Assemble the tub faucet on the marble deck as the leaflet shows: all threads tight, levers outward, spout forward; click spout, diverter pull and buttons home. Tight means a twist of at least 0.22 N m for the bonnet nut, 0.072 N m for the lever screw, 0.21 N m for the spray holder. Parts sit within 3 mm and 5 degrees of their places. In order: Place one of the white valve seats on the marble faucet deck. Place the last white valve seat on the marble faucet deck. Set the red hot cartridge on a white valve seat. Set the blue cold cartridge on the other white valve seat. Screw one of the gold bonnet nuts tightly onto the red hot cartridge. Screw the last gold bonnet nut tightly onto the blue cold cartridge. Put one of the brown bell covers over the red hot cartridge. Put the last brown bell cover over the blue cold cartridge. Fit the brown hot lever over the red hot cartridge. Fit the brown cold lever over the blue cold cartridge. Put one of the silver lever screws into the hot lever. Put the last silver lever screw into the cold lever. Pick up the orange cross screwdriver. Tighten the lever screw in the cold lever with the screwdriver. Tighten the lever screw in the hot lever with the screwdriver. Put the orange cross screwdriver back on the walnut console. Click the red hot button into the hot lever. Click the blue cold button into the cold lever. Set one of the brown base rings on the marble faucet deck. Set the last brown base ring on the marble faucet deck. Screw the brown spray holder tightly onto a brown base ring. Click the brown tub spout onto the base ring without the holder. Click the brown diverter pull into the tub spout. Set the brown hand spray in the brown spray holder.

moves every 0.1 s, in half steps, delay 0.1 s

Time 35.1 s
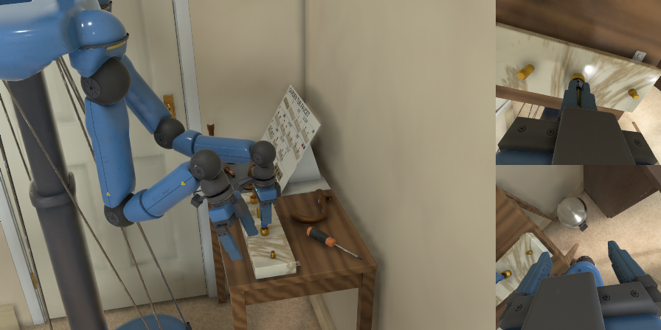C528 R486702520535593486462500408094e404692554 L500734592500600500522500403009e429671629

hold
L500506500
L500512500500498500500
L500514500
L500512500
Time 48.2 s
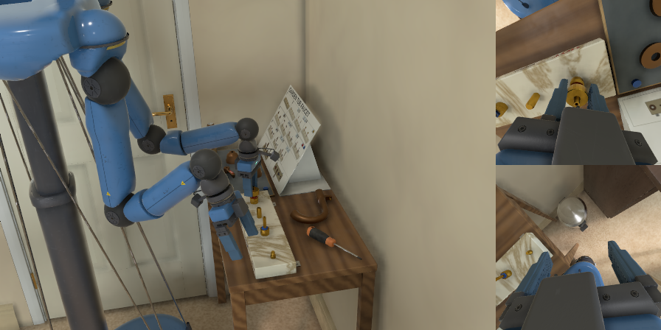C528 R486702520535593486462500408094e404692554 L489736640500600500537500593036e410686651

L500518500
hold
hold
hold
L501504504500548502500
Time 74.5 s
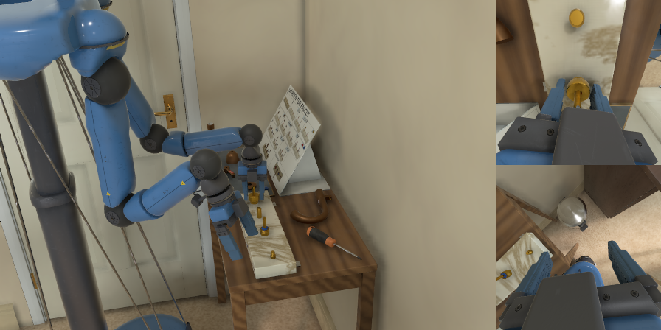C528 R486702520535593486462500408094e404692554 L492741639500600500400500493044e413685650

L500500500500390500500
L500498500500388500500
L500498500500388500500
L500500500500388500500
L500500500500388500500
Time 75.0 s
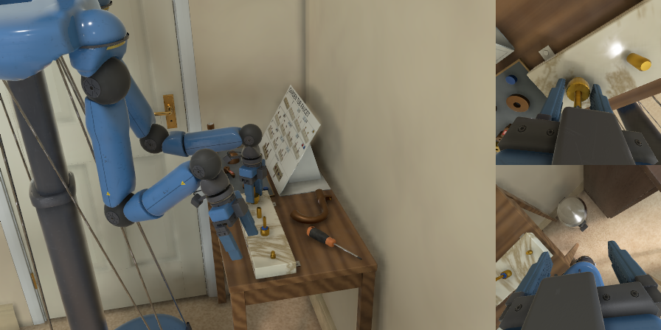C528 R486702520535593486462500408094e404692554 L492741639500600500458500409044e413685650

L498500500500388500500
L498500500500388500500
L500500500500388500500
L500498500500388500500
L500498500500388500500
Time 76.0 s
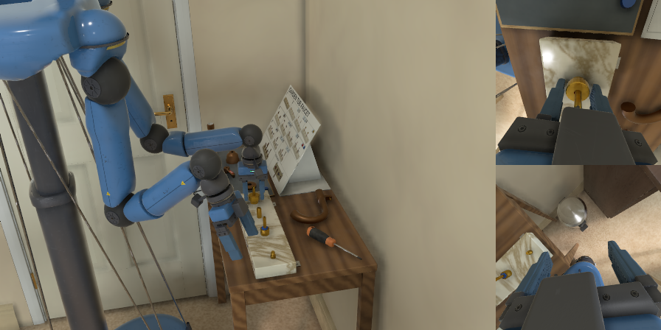C528 R486702520535593486462500408094e404692554 L492741639499600500599500514044e413685650

L500498500500388498500
L500500500500414500485
L500500500500460500500
L500500500500490500500
hold
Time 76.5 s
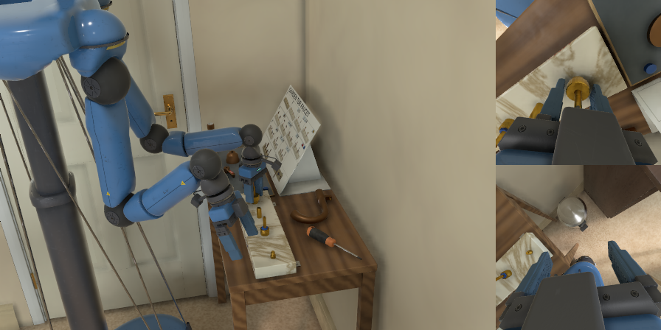C528 R486702520535593486462500408094e404692554 L492741639500600500558500582044e413685650

hold
hold
L500500502500500500491
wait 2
L500500502500548500500
L500500502500594500500
L500500502500610500500
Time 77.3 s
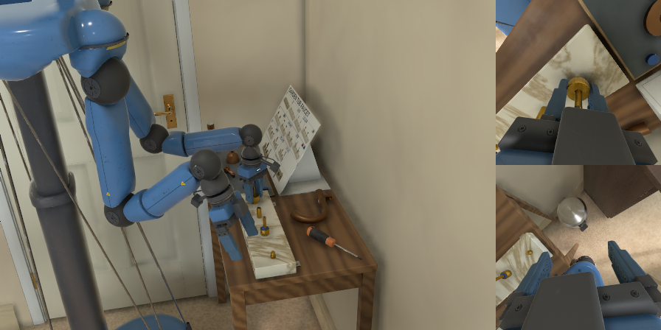C528 R486702520535593486462500408094e404692554 L492741639500600500575500566036e413685650

L500500502500612500500
L500500502500612500500
L500500502500612500500
L502500502500612500500
L502500502500612500500
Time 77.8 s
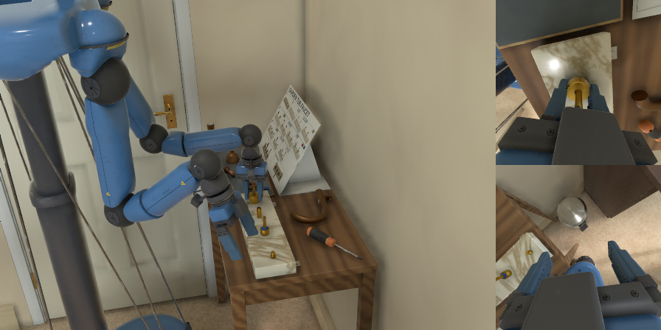C528 R486702520535593486462500408094e404692554 L491741639500600500594500467036e412685650

L502500502500612500500
L502500502500612500500
L502500502500614500500
L502500500500614500500
L502500500500612500500
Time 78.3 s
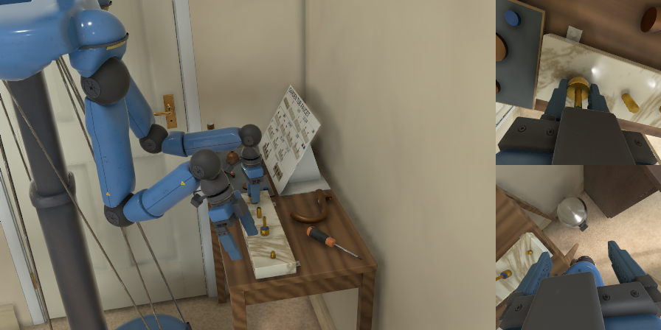C528 R486702520535593486462500408094e404692554 L491741639500600500518500402036e412685650

L502500500500614500500
L502500500500616500500
L500500500500612500500
L500500502500614500500
L500500502500614500490
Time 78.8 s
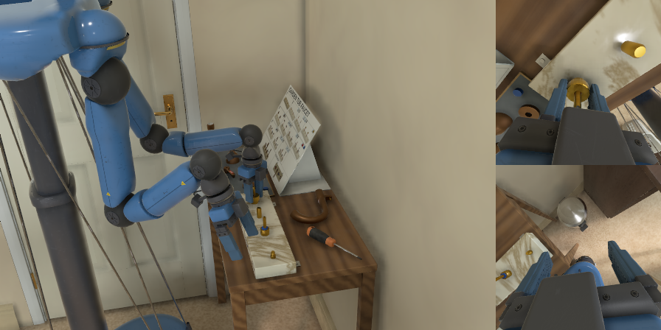C528 R486702520535593486462500408094e404692554 L492741639500600500423500436037e413685650

L500500502500612500500
L500500500500614500500
L500500500500616500500
L500500500500614500500
L500500500500614500500
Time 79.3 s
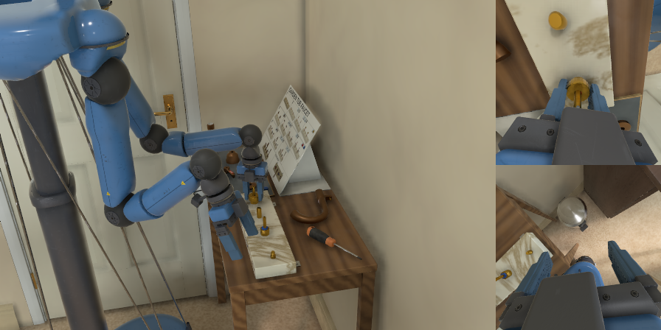C528 R486702520535593486462500408094e404692554 L491741639500600500407500536037e412685650

L500500500500606500500
L500500500500568500500
L500500500500526500500
hold
hold
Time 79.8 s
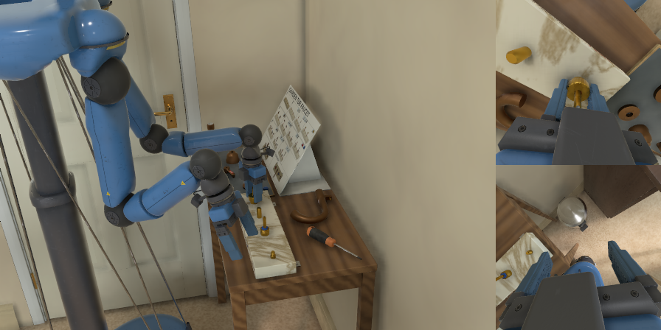C528 R486702520535593486462500408094e404692554 L492741639500600500445500583036e412685650

L500500500500514500500
L500500500500528500500
L500500500500522500500
hold
hold
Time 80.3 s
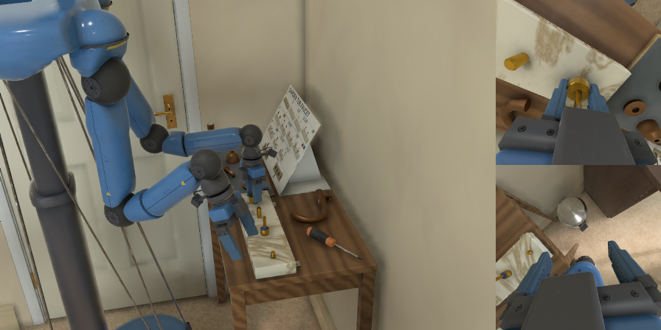C528 R486702520535593486462500408094e404692554 L492741639500600500454500589036e413685650

L498500500500506500510
hold
hold
hold
hold
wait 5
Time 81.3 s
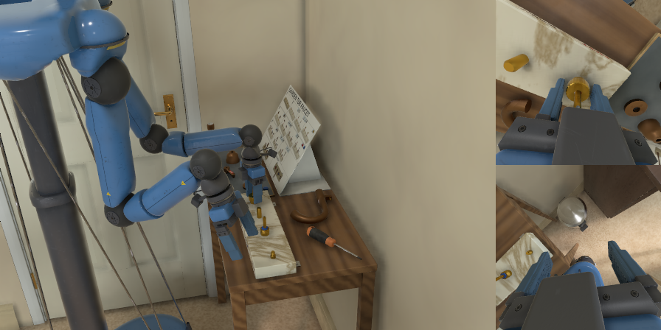C528 R486702520535593486462500408094e404692554 L491741639500600500456500590046e412685650

hold
hold
L500482500
L500462500
L500446500
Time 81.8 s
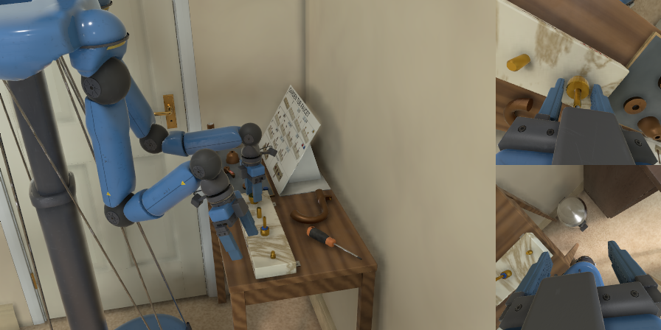C528 R486702520535593486462500408094e404692554 L491738639500600500457500590046e412685650

L500438500500498500496
L497442508500486500500
L491454521500470500500
L482482540500442502500
L473506557500418502500
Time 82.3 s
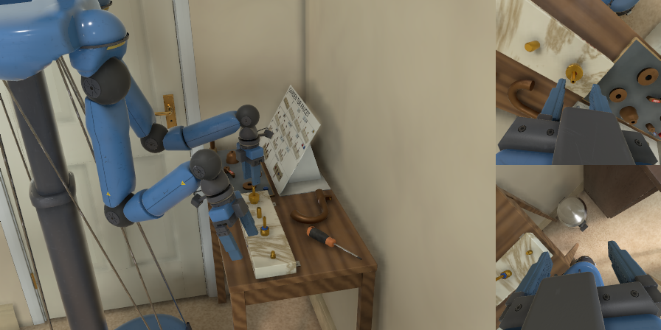C528 R486702520535593486462500408094e404692554 L490724642501600500442500581042e413685651

L470516564500406500500
L470518564500404500500
L470518564500404500500
L470516564500406500500
L470516564502406500500
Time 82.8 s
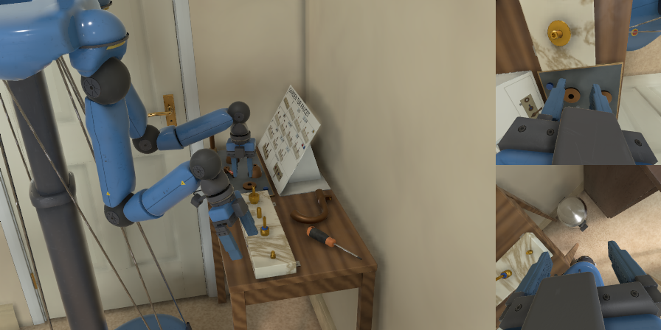C528 R486702520535593486462500408094e404692554 L482729660500600500400500505042e405688656

L470516564502404502500
L472516565500404500500
L470516564500404500500
L471516562500404500500
L471516562500404500500
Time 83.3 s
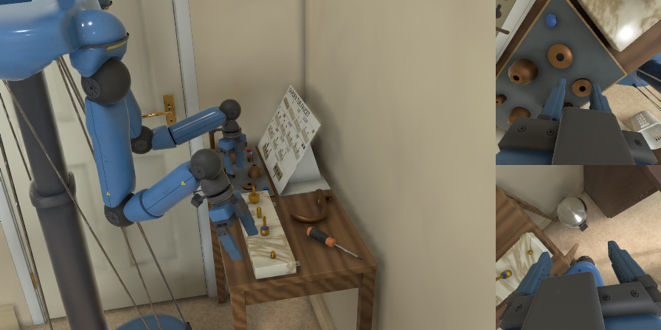C528 R486702520535593486462500408094e404692554 L474733678500600500436500424042e398689659

L470516564502406500500
L472516565502406500500
L470518564500404500500
L470516564500404500500
L470516564500404500500
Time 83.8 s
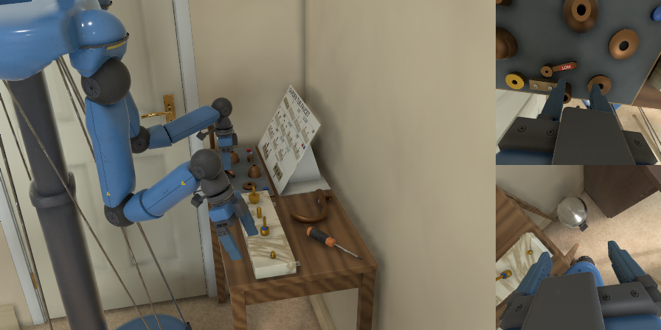C528 R486702520535593486462500408094e404692554 L466738696500600500522500402042e395690662

L470516564500404500500
L471516562500406502500
L473516563502406502500
L472516565502404500500
L471516562500406500500
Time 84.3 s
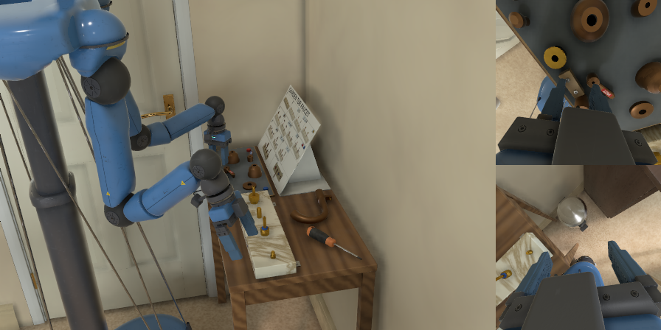C528 R486702520535593486462500408094e404692554 L458743714500600500591500458042e394690666

L474512553500420500500
L482508542502438500500
L490504525502466500500
L497502508500490500500
hold
